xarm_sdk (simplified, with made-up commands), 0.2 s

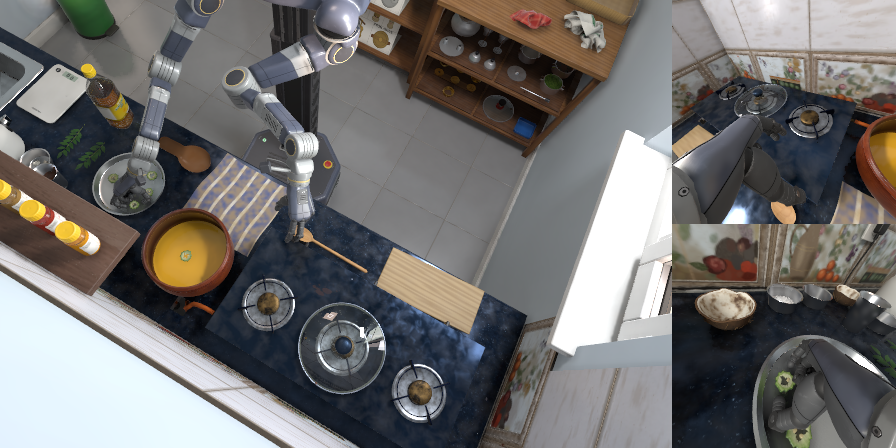R 649 -273 1, 28 24 -93, 61 -79 -2, 29, tips 16 16 107, 16 78 107, 6 43 74, -10 40 66, -22 39 60. L 588 266 251, 29 -29 -91, -71 -70 0, 86, tips 15 4 124, 24 -97 125, 6 -97 126, -10 -40 66, -21 -39 59. Base. Camera 958 484 1386, -35 -7 -93, -37 93 7
right.set_servo_cartesian([648.9, -272.8, 1.2, -178.6, -21.6, 36.9])
right.set_gripper_position(258)
right.move_thumb(15.9, 16.4, 107.1)
right.move_index(16.0, 77.7, 107.2)
right.move_middle(6.0, 43.4, 73.9)
right.move_ring(-10.1, 40.1, 66.1)
right.move_little(-21.5, 38.7, 60.0)
left.set_servo_cartesian([588.0, 266.4, 251.3, -179.8, -24.2, -45.2])
left.set_gripper_position(759)
left.move_thumb(14.9, 3.5, 124.2)
left.move_index(24.0, -97.1, 125.4)
left.move_middle(6.3, -97.2, 125.6)
left.move_ring(-9.7, -40.1, 66.3)
left.move_little(-21.2, -39.1, 59.4)
base.move(0.0, 0.0, 0.0)

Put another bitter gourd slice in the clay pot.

right.set_servo_cartesian([648.4, -273.0, 0.0, -178.7, -21.6, 36.9])
right.set_gripper_position(260)
right.move_thumb(15.3, 16.5, 107.3)
right.move_index(16.0, 78.0, 107.4)
right.move_middle(6.0, 43.3, 73.5)
right.move_ring(-10.2, 40.1, 65.9)
right.move_little(-21.3, 38.8, 60.0)
left.set_servo_cartesian([587.8, 266.6, 251.4, -179.8, -24.3, -45.3])
left.set_gripper_position(762)
left.move_thumb(14.9, 3.6, 124.2)
left.move_index(24.0, -97.6, 125.5)
left.move_middle(6.3, -97.8, 125.3)
left.move_ring(-10.4, -40.1, 66.1)
left.move_little(-21.0, -39.1, 59.3)
